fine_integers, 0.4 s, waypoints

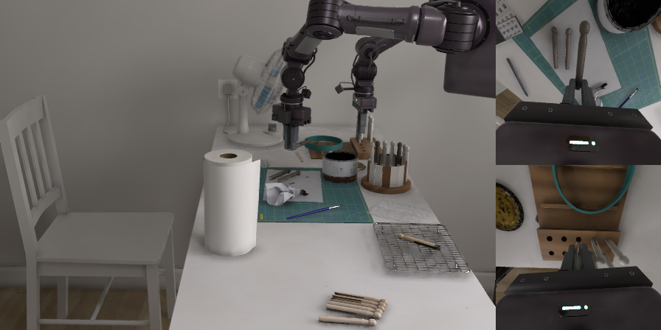R 553 -277 83, 0 0 -100, 69 -73 0, 12. L 553 179 126, 0 0 -100, -100 4 0, 11. Base. Camera -503 1812 687, 57 -76 -31, -80 -60 0
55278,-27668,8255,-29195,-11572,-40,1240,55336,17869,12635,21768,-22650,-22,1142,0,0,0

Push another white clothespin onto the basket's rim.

54687,-26792,16193,-29185,-11568,10,42,55269,17907,12678,21741,-22632,34,42,13,-5,1
